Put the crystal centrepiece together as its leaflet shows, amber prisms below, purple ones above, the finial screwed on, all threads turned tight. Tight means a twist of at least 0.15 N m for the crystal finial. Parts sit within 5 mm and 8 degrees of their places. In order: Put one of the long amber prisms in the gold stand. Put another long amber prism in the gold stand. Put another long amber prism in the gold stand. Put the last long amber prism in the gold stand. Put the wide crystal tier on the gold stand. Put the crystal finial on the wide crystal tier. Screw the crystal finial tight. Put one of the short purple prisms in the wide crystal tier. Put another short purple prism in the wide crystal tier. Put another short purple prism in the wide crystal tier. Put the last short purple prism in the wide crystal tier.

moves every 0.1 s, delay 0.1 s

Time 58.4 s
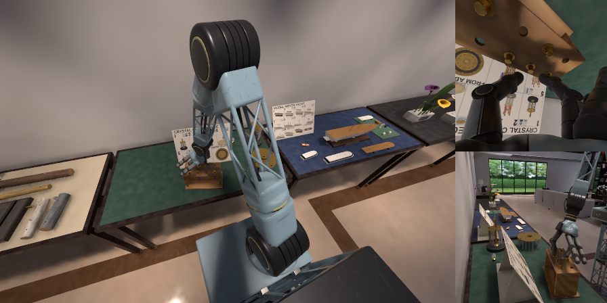C548 R453694401476592531417496445029t500473676i530625656m500525678r470625657e498527339 E478548

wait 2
R500504501t500503500m500496500
R500509502t500504500m500494500
R500511502t500504500
R501510501t500504500m500494500
R501507500t500504500m500494500
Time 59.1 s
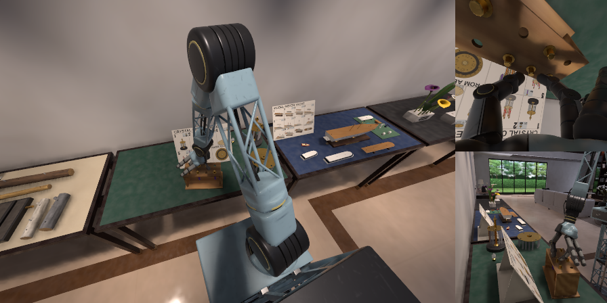C548 R453697402476592530417496445022t500476676i530625656m500521678r470625657e496529340 E478548

R500505500t500504500m500494500
Rt500504500m500495499
Rt500504500m500500499
Rt500504500
Rt500504500m500501500
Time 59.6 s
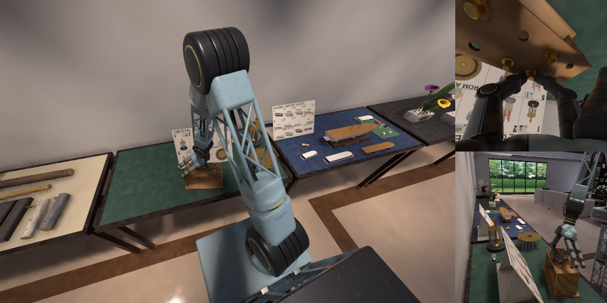C548 R453700402476592531417496445011t500481676i530625656m500516678r470625657e494530341 E478548

Rt500501500i500498501m500495499
Rt500503499i500493506m500490497r500496503
Rt500503498i500493506m500489496r500491507
Rt500505498i500492506
Rt500504498i500492506m500492497r500492506
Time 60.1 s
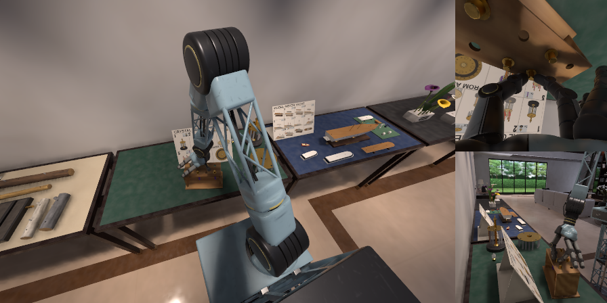C548 R453700402476592531417496445009t500483676i530619662m500514678r470619662e493530341 E478548

Rt500502499i500492506m500495499r500492506
R501499500i500493505m500496499r500492505
R501492500r500494504
R500482500r500498501
R500469500i500501500r500501500
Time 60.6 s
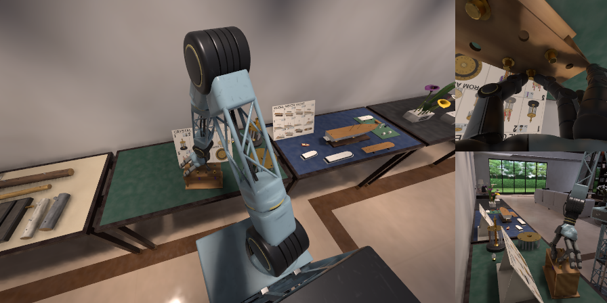C548 R453698402476592531417496445009t500482675i530609669m500515678r470608669e497528340 E478548

R500460500
R500455501
R500453501t500503499m500494498r500499500e543480483
R500453501t500504499m500493498e540482481
R501453501i500499500m500492497r500497501e535484479
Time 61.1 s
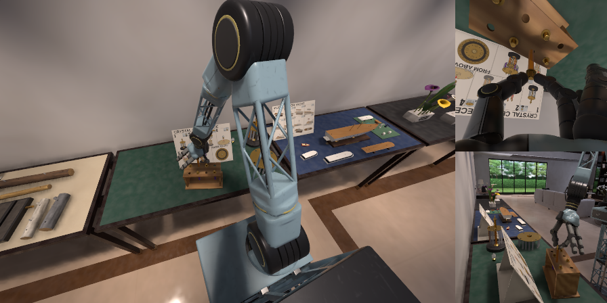C548 R453676402476592531417497445009t500482675i530610668m500515678r470609669e517517330 E478548

R508456506499501501500t500505498i500498501m500491497r500493504e531486478
R517460513499503501500i500495503r500492505e528489481
R528472523499506500500i500492504r500492504e524494490
R538485531500507500500i500493504r500493504
R542494534500508500500t500505498i500494503r500494503
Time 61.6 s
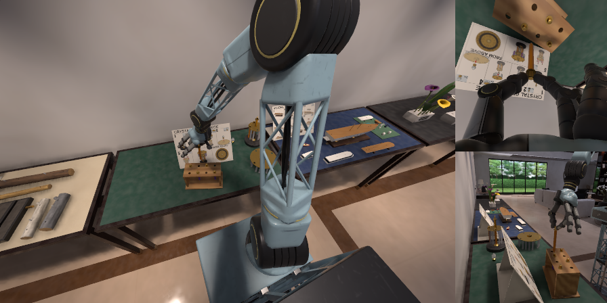C548 R462656409478592532413496450008t500483675i530604672m500514678r470600674e530512323 E478548

R544496534500508500500i500493503
R544496533500509500500
R544496534500509500500
R544497534500508500500
R544497534501508500500
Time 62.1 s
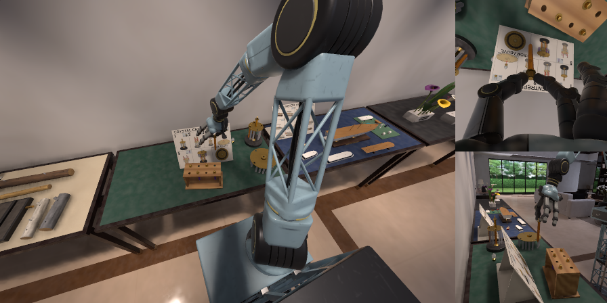C548 R486654427482592534407495464008t500483675i530596675m500514678r470595676e539514327 E478548

R544496534501509499500i500498501
R543496533500509499500
R544496534500508500500
R544496534501508500500
R545496534501509500500
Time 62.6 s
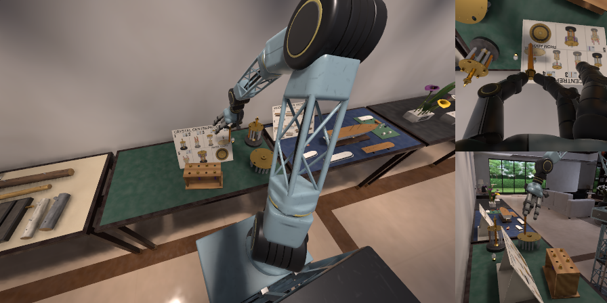C548 R510652445488592537402495478008t500483675i530595676m500514678r470595676e547518334 E478548

R543496534501509499500
R543497534500508499500
R544496534500508499500
R545496533501509500500
R544496533501509500500
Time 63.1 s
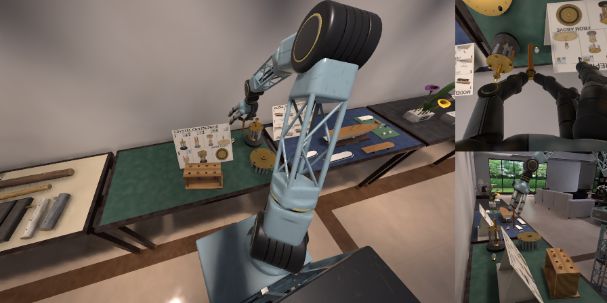C548 R533650463494592538400496494008t500483675i530594676m500514678r470595676e553524342 E478548

R543497534501509500500
R543497534501508499500
R541501532501508499500
R536506528500507500500
R524514519500505500500
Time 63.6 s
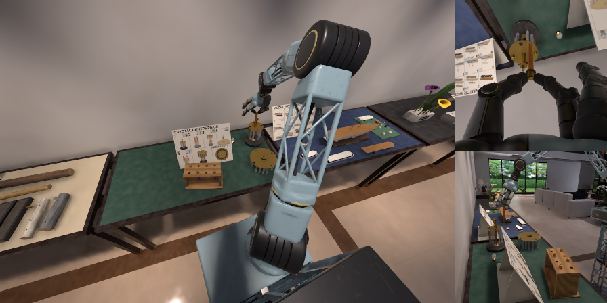C548 R554649479499592539400496508008t500483675i530594676m500514678r470595676e559530351 E478548

R512519509
R502515502
R500510499501500499500
hold
hold
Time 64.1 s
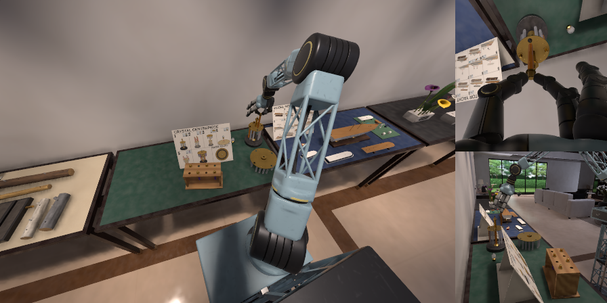C548 R561657485501592539401496512008t500483675i530594676m500514678r470595676e561536357 E478548

R499499500
hold
hold
hold
R500506499
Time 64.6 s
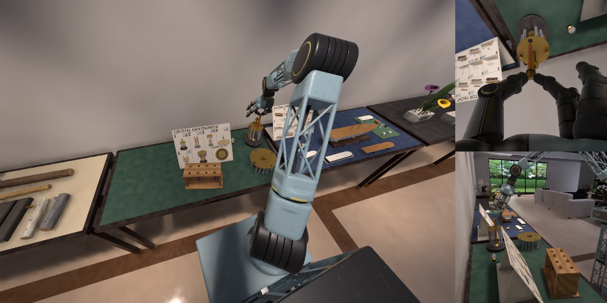C548 R561657485501592539401496512008t500483675i530594676m500514678r470595676e561536357 E478548

R499512499501500500500t500505499m500490496r500499500
R499517500
R499519500
R500526499
R500531500
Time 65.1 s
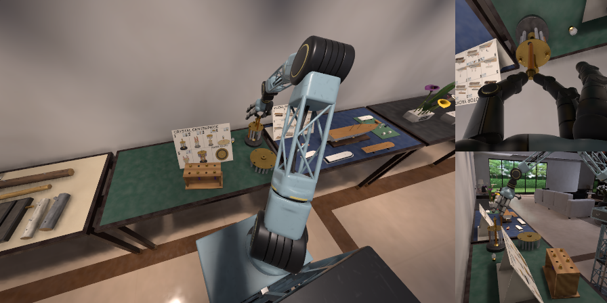C548 R560665485501592540401496512008t500482676i530594676m500514678r470594676e561539361 E478548

R500534500
R500534500
R500533500
R500532499
R500527499t500504498i500501499m500492496r500502499
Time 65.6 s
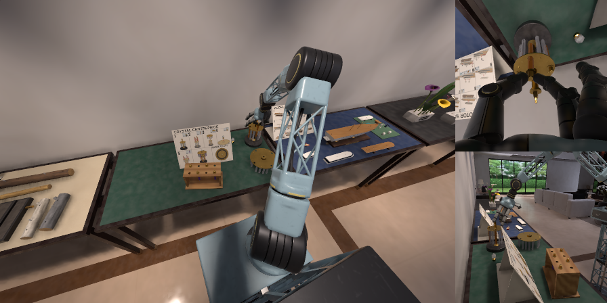C548 R561683485501592540401496512008t500482676i530594676m500514678r470594676e561547368 E478548

R500519499i500502499m500493497r500503499
R500512499i500503499m500492496
R500508500t500503499i500505498m500495498r500505498
Rt500502499i500508496r500507496
Ri500509495r500509495
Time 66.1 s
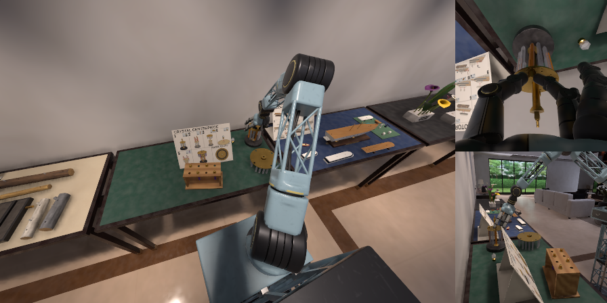C548 R561691485501592540401496512009t500482675i530598675m500514678r470599675e561551371 E478548

Ri500509495r500508495
Rr500506496
hold
Ri500503499r500503499
hold
